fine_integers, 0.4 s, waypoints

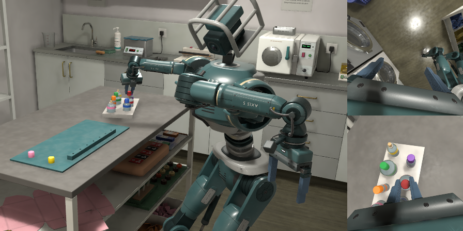R 180 -772 107, -2 -50 -87, -100 2 1, 23. L 164 571 203, 0 0 -100, 0 -100 0, 110. Base. Camera 817 1320 706, -38 -87 -32, -92 39 4
17977,-77220,10675,19026,-19414,5045,2254,16383,57079,20333,-31415,5,6,11000,0,0,0

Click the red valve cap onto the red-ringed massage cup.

18000,-77512,9028,19018,-19390,5072,0,16368,57105,20318,-31416,2,3,11000,32,65,8
